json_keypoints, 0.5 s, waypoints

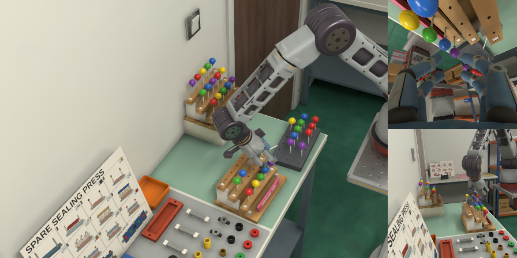R 606 287 158, -28 -47 -83, 76 -64 11, 31, tips 19 -24 147, 18 23 146, -18 23 147, -18 -23 147. Base. Camera 158 1352 1350, 41 -61 -68, -86 -51 -7
{"arm": {"points": [639.5, 343.9, 258.6, 586.1, 303.6, 155.7, 624.9, 270.6, 161.2], "thumb": [18.5, -23.8, 146.8], "index": [18.4, 23.4, 146.2], "middle": [-18.4, 23.3, 146.8], "ring": [-18.4, -23.2, 146.8]}, "base": [0.0, 0.0, 0.000]}

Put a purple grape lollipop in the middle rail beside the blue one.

{"arm": {"points": [593.8, 130.2, 227.6, 520.7, 132.8, 129.1, 536.4, 84.3, 129.3], "thumb": [18.5, -24.3, 146.2], "index": [18.4, 23.3, 146.3], "middle": [-18.4, 23.2, 146.8], "ring": [-18.4, -23.3, 146.7]}}
